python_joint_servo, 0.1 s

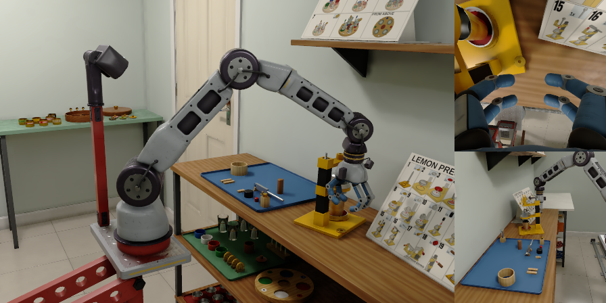R joints 28 35 86 4 59 53, 855 -280 936, 3 6 -100, 11 -99 -5, 42, tips 19 -29 130, 18 29 131, -18 29 131, -18 -29 131. Torso joints 346. Base. Camera -102 -1180 1449, 49 83 -26, 86 -50 1
arm.servo_j([0.495, 0.617, 1.504, 0.074, 1.023, 0.932])
arm.gripper.move(0.042)
arm.move_thumb(0.019, -0.029, 0.130)
arm.move_index(0.018, 0.029, 0.131)
arm.move_middle(-0.018, 0.029, 0.131)
arm.move_ring(-0.018, -0.029, 0.131)
torso.move(0.346)
base.move(0.000, 0.000, 0.000)

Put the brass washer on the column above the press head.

arm.servo_j([0.494, 0.649, 1.494, 0.086, 1.027, 1.215])
arm.move_middle(-0.018, 0.030, 0.131)
arm.move_ring(-0.018, -0.030, 0.131)
